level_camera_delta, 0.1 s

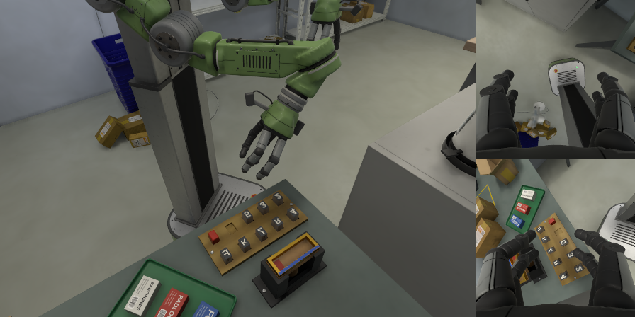R 11 447 448, -53 78 -33, -7 34 94, 60, tips 18 -38 147, 18 38 147, -18 38 147, -18 -38 147. L 240 367 835, 2 100 -8, -57 -6 -82, 126, tips 18 74 147, 18 -74 147, -18 -74 147, -18 74 147. Base. Camera 1416, -3 69 72, 100 5 0

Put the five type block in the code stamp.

R495509491505488511501i500500500m500500500r500500500 L500500500 B500500500
